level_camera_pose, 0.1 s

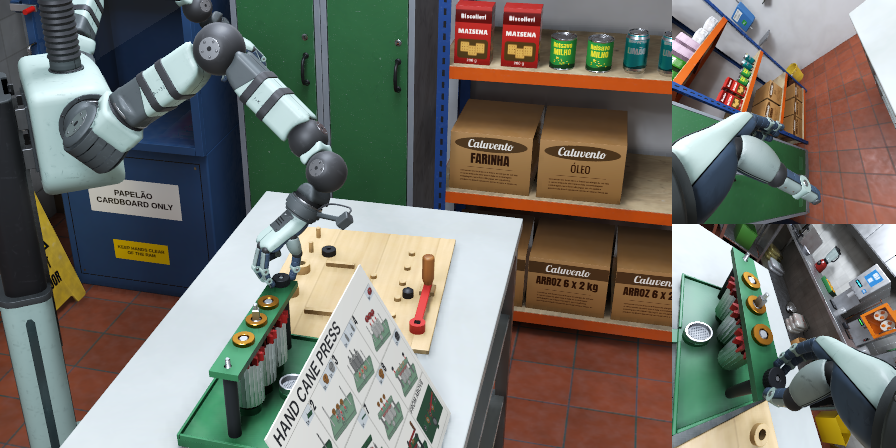R -119 850 1414, 0 100 -1, -93 -1 -38, 27, tips 11 17 105, 20 57 105, 5 56 105, -8 36 48. L -245 766 2237, 0 100 0, -93 0 -36, 81, tips 13 10 103, 18 -89 104, 3 -89 105, -11 -90 102. Base. Camera 1013, -1 47 88, 100 3 0
R470712603500600499407499462027t500500500i500500500m500500500r500500500 L439691809500600500407500464081t500500500i500500500m500500500r500500500 B500500500

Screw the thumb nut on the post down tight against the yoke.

R470712604500600499408500462029t501499500i500503500m500503500r500499500 L439692810500600500407500464081
